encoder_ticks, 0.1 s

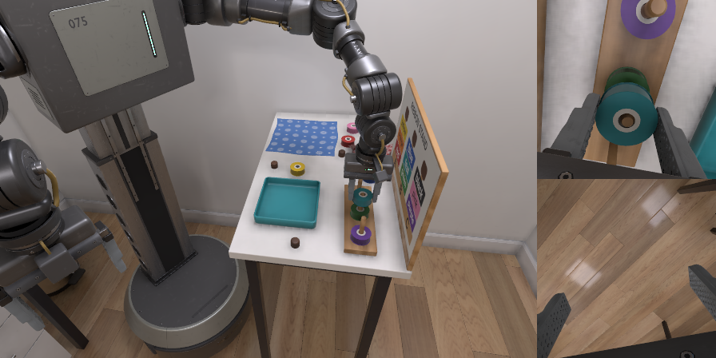R joints 111 44 -114 113 -76 10 157, 484 -315 1048, 0 0 -100, 0 100 0, 110. L joints 86 26 -115 66 -64 7 -106, 610 301 869, 0 0 -100, -85 -53 0, 49. Torso joints 807. Base. Camera 878 -301 1451, -55 54 -63, 73 68 -6
3307,2548,753,3335,1185,2161,3839,110,3022,2346,741,2795,1323,2129,841,49,807,0,0,2048

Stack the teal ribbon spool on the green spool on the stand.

3307,2547,753,3335,1185,2162,3839,110,3015,2344,739,2789,1329,2128,837,46,807,0,0,2048
